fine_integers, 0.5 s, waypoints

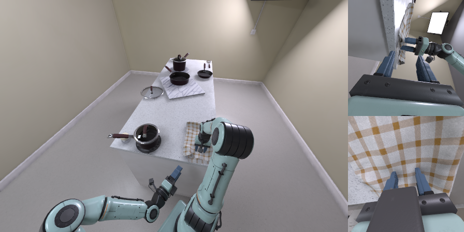R 149 -484 916, 0 0 -100, -86 -50 0, 44. L 161 -270 944, 9 -99 -8, -2 -8 100, 53. Camera 10 -61 1623, 48 -54 -69, -75 -67 0
14856,-48388,91558,27226,-15643,-55,4447,16064,-27035,94440,16535,449,891,5321

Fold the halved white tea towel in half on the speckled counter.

13945,-45896,91360,27222,-15651,-74,4459,16086,-27065,94438,16538,449,892,5321
